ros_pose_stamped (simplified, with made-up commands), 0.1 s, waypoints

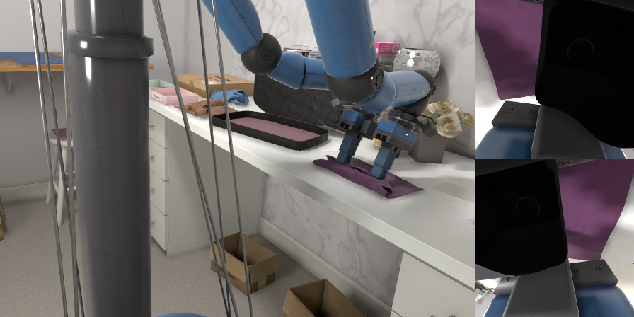R 496 -75 781, -37 0 -93, 93 1 -37, 2. L 493 40 780, -38 0 -93, -93 0 38, 2. Base. Camera -302 -709 1126, 50 80 -32, 86 -51 6
right_pose: {position: {x: 0.4961, y: -0.0751, z: 0.7812}, orientation: {x: -0.689, y: -0.699, z: 0.133, w: 0.135}}
right_gripper: {position: 0.0020}
left_pose: {position: {x: 0.4928, y: 0.0399, z: 0.7797}, orientation: {x: 0.696, y: -0.692, z: -0.135, w: 0.137}}
left_gripper: {position: 0.0020}
base: {forward: 0.0000, left: 0.0000, turn_left: 0.000}

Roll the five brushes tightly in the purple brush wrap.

right_pose: {position: {x: 0.4959, y: -0.0752, z: 0.7816}, orientation: {x: -0.690, y: -0.700, z: 0.130, w: 0.132}}
right_gripper: {position: 0.0100}
left_pose: {position: {x: 0.4939, y: 0.0399, z: 0.7797}, orientation: {x: 0.697, y: -0.692, z: -0.134, w: 0.132}}
left_gripper: {position: 0.0100}
base: {forward: 0.0000, left: -0.0008, turn_left: 0.000}
